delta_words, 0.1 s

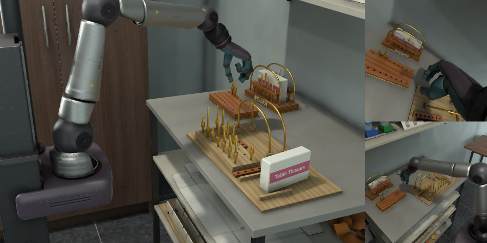R 179 510 1504, 0 100 0, 97 0 24, 21, tips 15 29 124, 23 65 125, 6 65 125, -10 40 66, -22 39 60. Base. Camera 668, 0 41 91, 100 0 0

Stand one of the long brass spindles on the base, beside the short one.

R left 8 up 2 near 75 ccw 2t500500500i500500500m500500500r500500499l500500500
